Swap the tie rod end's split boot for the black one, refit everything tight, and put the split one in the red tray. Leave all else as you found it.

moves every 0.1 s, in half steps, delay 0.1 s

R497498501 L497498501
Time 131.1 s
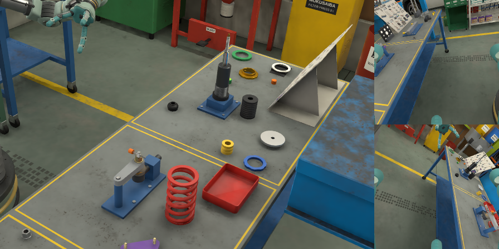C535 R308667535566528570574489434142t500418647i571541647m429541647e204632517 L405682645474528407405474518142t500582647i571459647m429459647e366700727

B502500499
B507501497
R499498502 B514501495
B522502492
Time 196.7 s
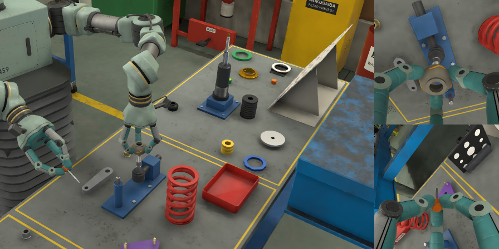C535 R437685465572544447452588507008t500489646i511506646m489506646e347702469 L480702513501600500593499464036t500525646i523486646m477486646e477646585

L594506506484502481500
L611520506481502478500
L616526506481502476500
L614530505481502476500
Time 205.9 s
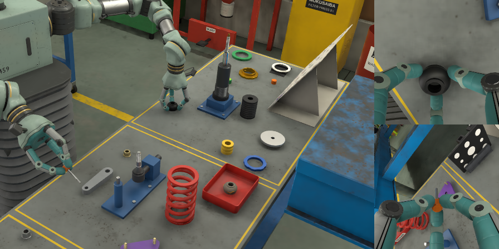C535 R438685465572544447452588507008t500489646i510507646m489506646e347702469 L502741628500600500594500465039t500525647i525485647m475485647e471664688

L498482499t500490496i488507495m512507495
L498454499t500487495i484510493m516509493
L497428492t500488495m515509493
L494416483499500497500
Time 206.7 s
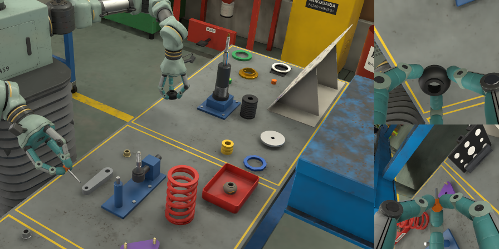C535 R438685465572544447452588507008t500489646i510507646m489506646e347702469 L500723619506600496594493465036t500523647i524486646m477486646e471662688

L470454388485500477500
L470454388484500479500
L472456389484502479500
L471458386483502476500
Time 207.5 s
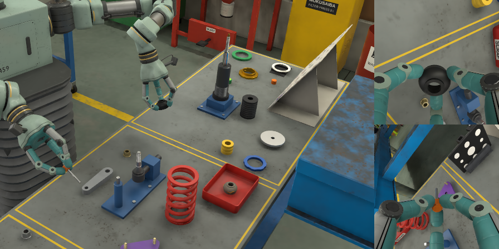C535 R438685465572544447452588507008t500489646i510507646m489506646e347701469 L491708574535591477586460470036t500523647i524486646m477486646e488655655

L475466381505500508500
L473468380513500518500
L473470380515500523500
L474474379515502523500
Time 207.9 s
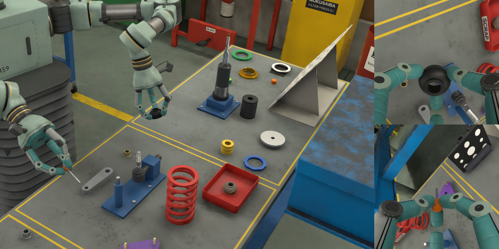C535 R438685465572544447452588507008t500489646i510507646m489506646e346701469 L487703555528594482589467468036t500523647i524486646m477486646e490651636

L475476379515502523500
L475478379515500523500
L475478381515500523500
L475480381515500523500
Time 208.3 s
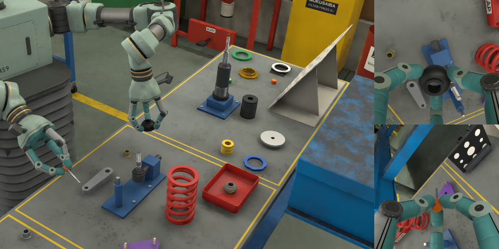C535 R438685465572544447452588507008t500489646i510507646m489506646e346701469 L483699532513599491592484465036t500523647i524486646m477486646e488647610

L478494395514500520500
L483520421510500514500
L489534455505500508500
L496524481
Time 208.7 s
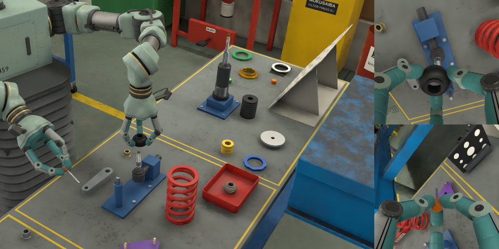C535 R437685465572544447452588507008t500489646i510507646m489506646e346701469 L479701514501600501593500464036t500523647i524486646m477486646e477646584

hold
hold
hold
hold
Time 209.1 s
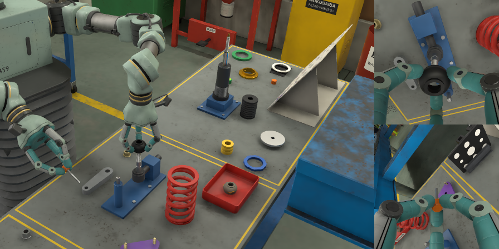C535 R437685465573544447452588507008t500489646i510507646m489506646e346701469 L479702513500600500593500464036t500523647i524486646m477486646e477647583

hold
L499498504
L500498506
hold
L500498506
hold
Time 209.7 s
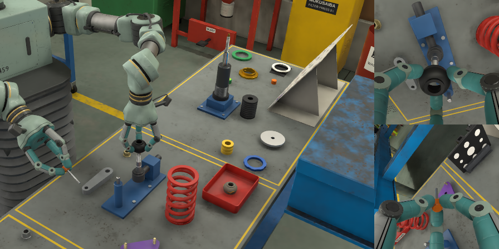C535 R437685465572544447452588507008t500489646i510507646m489506646e346701469 L479702513500600500593500464036t500523647i524486646m477486646e477647584

hold
hold
L499510502
L499520502
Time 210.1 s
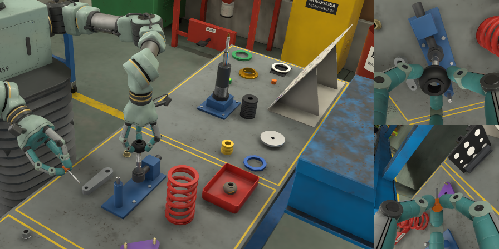C535 R437685465572544447452588507008t500489646i510507646m489506646e346701469 L479703513500600500593500464036t500523647i524486646m477486646e477647584

L499530504
L499528504
L499532504
L499532502
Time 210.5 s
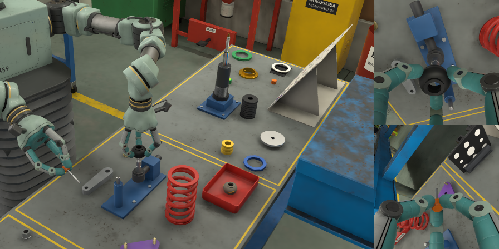C535 R438685465572544447452588507008t500489646i510507646m489506646e346701469 L479708513500600500593500464036t500523647i524486646m477486646e478650584

L499538502
L499544502
L499548504
L500546504500498500500
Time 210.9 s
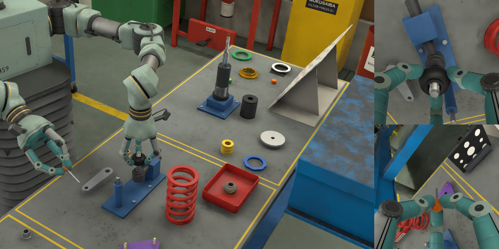C535 R438685465572544447452588507008t500489646i510507646m489506646e346701469 L479716513500600500593500464036t500523647i524486646m477486646e478655584

L500536504500486500500
L499524504500472500500
L499514504500460500500
L499510504500456500500
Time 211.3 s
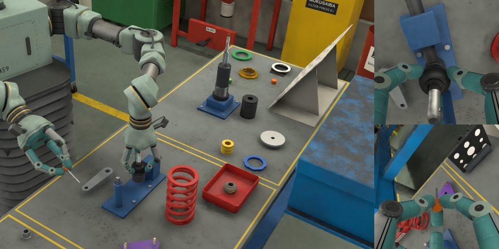C535 R438685465572544447452588507008t500489646i510507646m489506646e346701469 L479722513500600500598500478036t500523646i524486646m477486646e478660584

L499512504500456500500
L499510504500458500500
L499506504500472500500
Li484508493m513509494
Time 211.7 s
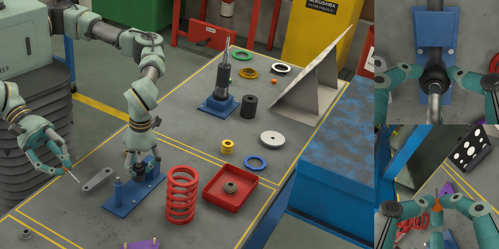C535 R437685465572544447452588507008t500489646i510507646m489506646e346701469 L479724513500600500600500501036t500523646i524486646m477486646e478662584

hold
hold
L499502504500500500500t500494498i492504498m507505498
L499496504t500500501i500501500m501500500
Rt500510495i481491488m520492488 L499474504t500501500i501500500m499499500
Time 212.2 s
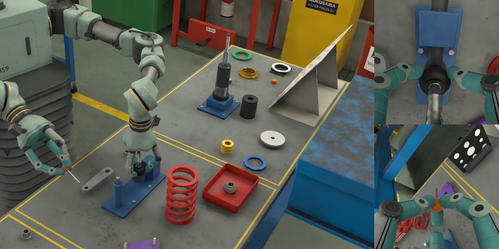C535 R437685465572544447452588507008t500489646i510507646m489506646e346701469 L479724514500600500600500504037t500524647i524486646m476486646e478663584

L499446504t500503500i502499500m498499500
L499418502t500503499i503498500m497498500
L499406502t500510500i507496500m494496500
L499400502t500516500i512493500m488493500
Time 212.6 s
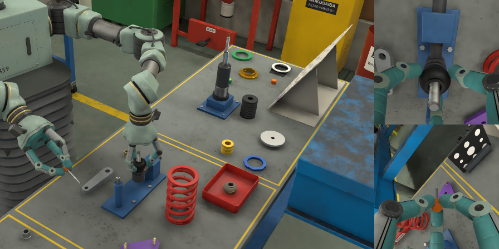C535 R438685465572544447452588507008t500489646i511506646m489507646e346701469 L479717514500600500600500505042t500527647i527485647m474485646e478658584

L494402504i509495500m491495500
L474428507500512500500m494497500
L451464511500526500500
L430500516500538500500
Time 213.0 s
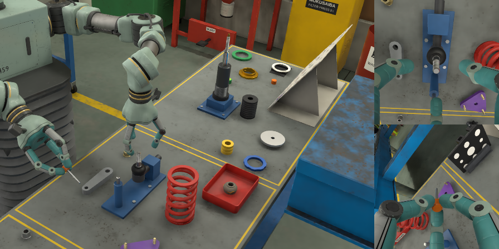C535 R438685465573544447452588507008t500489646i511506646m490507646e346701469 L478700514500600500600500503068t500542647i537479647m464479647e477647584

L423520518499540502500m499500500
L420530519499542502500
L420532519500542500500
L425536516500544500500
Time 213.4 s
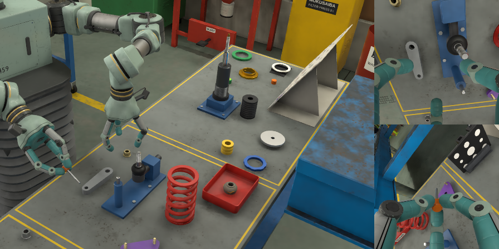C535 R437685465573544447452588507008t500489646i511506646m490507646e346701469 L464702516500600500598500479069t500543647i537479647m463479647e478648585

L432542517500542500500
L441556514501538503500e498548489
L447568514500530500500
L458588510500518500500
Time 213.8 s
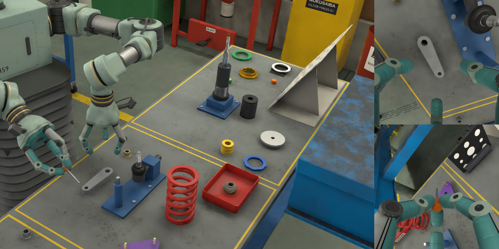C535 R437685465573544447452588507008t500489646i511506646m490507646e346701469 L450712519500600500587500451069t500543647i537479647m463479647e478655583

L469600508500508500500
L483600506
L492586503
L499554504
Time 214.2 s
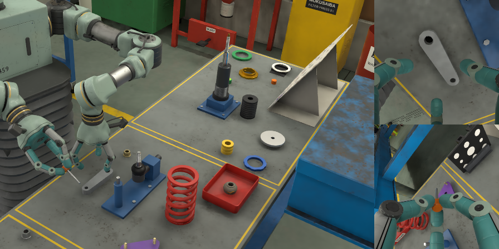C535 R437685465572544447452588507008t500489646i511506646m490507646e347701469 L445730520500600501584500446069t500543647i537479647m463479647e477667582

hold
Ri481492488m519491488
hold
hold
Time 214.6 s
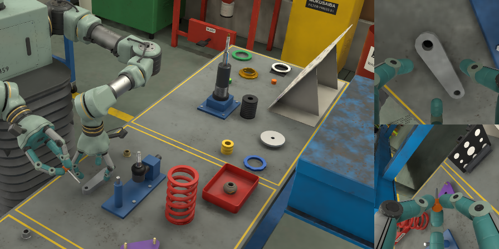C535 R437685465573544447452588507008t500489646i511506646m489507646e347701469 L445735520500600500584500446069t500543647i537479647m463479647e477670582

L501516503
L501532503
L501540503
L499528502
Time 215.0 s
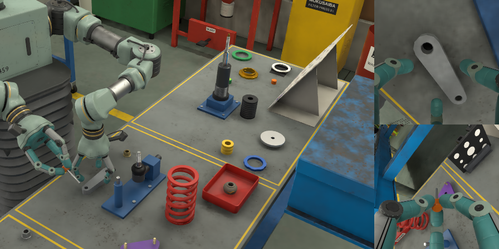C535 R437685465572544447452588507008t500489646i511506646m489506646e346701469 L446740520500600500584500446069t500543647i537479647m463479647e476673582

L499516502
hold
L499498502
hold
hold
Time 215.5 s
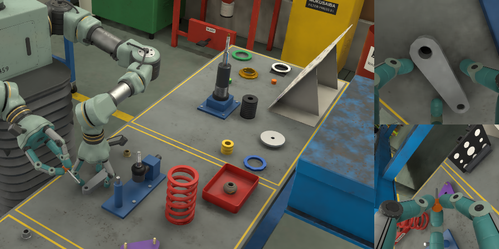C535 R437685465573544447452588507008t500489646i511506646m489506646e346701469 L445742520500600500584500446069t500543647i537479647m463479646e476674582

Lt500491500i493504500m507504500
Lt500488500i489506500m510506500
Lt500487500i489506500m510506500
Lt500489500i489506500m510506500
Lt500499500i495502500m504502500
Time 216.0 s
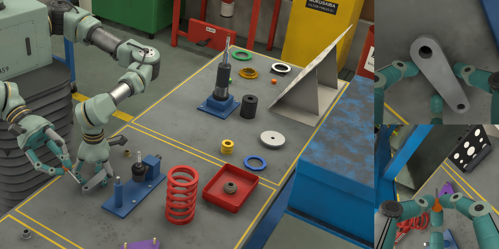C535 R437685465572544447452588507008t500489646i511506646m489506646e346701469 L445742520500600500584500446047t500531647i527485647m472484647e476674582

Li495503500m504502500
Lt500491497i492506496m508504497
Lt500476491i476515487m523513488
Lt500465482i465521474m534520475
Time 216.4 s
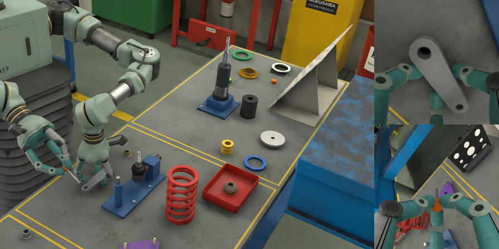C535 R437685465573544447452588507008t500489646i511506646m489506646e347701469 L445742520500600500585500447039t500530647i522486647m478487646e476674582

Lt500465480i469522475m530521476
Lt500469484i486519488m514519488
Lt500474487i498517496m503517495
L499486502t500477490i503515499m498515498
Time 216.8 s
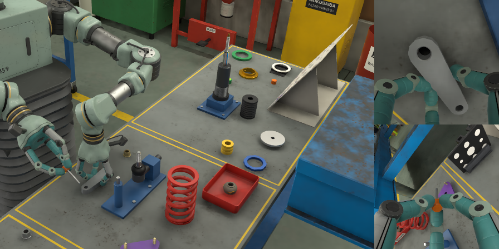C535 R438685465572544447452588507008t500489646i511506646m489506646e346701469 L445742520500600500584500447021t500528647i505487640m494488640e476674582

L499468502t500480492i507514501m494514500
L499446502t500483493i511512501m491512501
L499424502t500485494i513510502m488510502
L499404502t500487495i513506503m487506503
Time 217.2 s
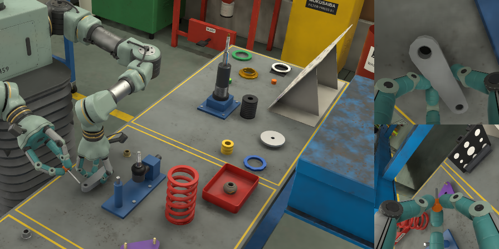C535 R438685465572544447452588507008t500489646i511506646m489506646e346701469 L445736520500600500585500447023t500529647i509489642m491489642e477669582

L499388502t500487495i510505502m490505502
L501378503t500480492i504509499m497509499
L504374501t500475489i494514494m507514493
L521388491t500473487i490516492m511516491
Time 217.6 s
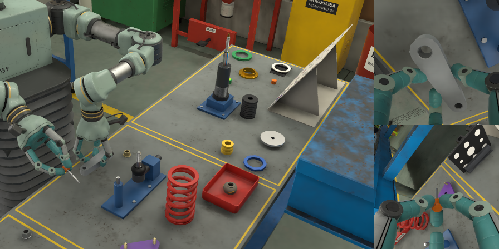C535 R437685465573544447452588507008t500489646i511506646m489506646e346701469 L446717520500600500584500446030t500529647i516488644m483488645e477655582

L549414472t500472486i490517492m511517491
L578450457500498500500t500473487
L597478447500496500500i490517491m511517491
L597496447
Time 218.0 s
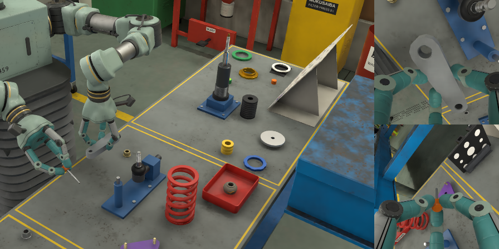C535 R437685465572544447452588507008t500489646i511506646m489506646e346701469 L455703514500600501585500447028t500529647i515489644m485489643e475646581

L586500454498498499500i491517492m510517492
L562500468
L532496484
L510496497i492517493m509517492
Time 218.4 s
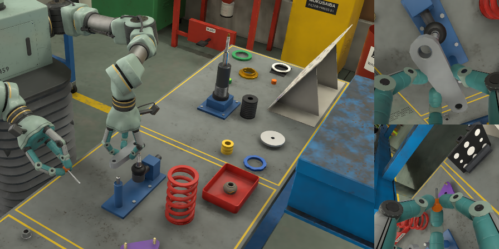C535 R438685465572544447452588507008t500489646i511506646m489506646e346701469 L469704506499600501586501448028t500529647i515489644m485489644e472646577

hold
Li494517493m508517492
Li494517494m507517493
L499500502500498500500
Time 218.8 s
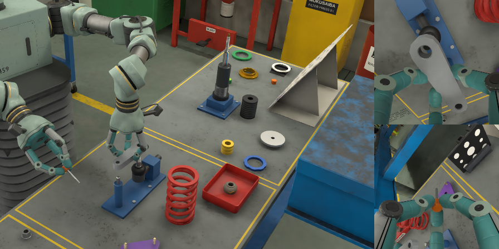C535 R437685465572544447452588507008t500489646i511506646m489506646e346701469 L471704506500600500586500448028t500529647i515489644m485489644e472646577

L499506502498496499500t500474487i495517494m506517493
L499514502497494501500
L499522502i496517495m505517494
L499526502t500472487i495517494m506518493
